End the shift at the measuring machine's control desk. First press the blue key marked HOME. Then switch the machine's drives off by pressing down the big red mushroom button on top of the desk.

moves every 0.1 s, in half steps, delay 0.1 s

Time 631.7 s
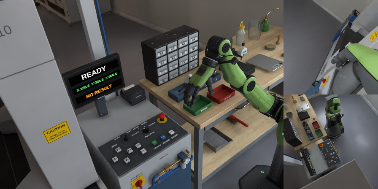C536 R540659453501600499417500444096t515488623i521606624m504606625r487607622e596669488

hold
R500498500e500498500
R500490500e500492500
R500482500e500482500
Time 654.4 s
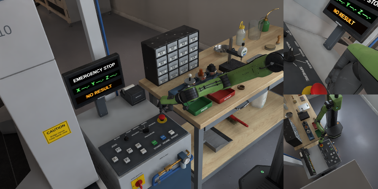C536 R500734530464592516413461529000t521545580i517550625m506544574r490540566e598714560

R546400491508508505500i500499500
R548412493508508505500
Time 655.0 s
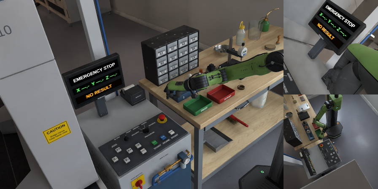C536 R511711529461589525417454531000t521544580i517547624m506544574r490540566e594706564

hold
hold
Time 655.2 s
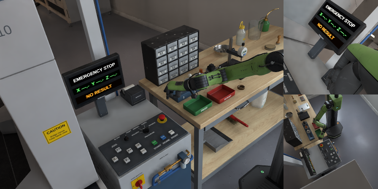C536 R511711529461589525417455531000t521544580i517547624m506544574r490540566e594706563

hold
hold
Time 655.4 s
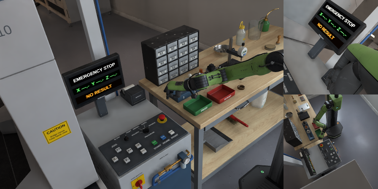C536 R511711529461589525417455531000t521544580i517547624m506544574r490540566e594707563

hold
hold
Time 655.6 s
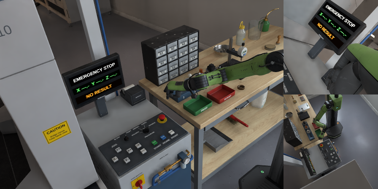C536 R511711529461589525416455531000t521544580i517547624m506544574r490540566e594707563

hold
hold
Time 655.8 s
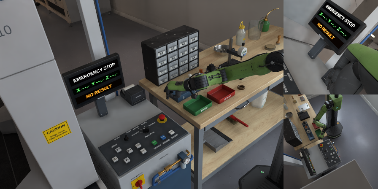C536 R511711529461589525416455531000t521544580i517547624m506544574r490540566e594707563

hold
hold
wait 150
done
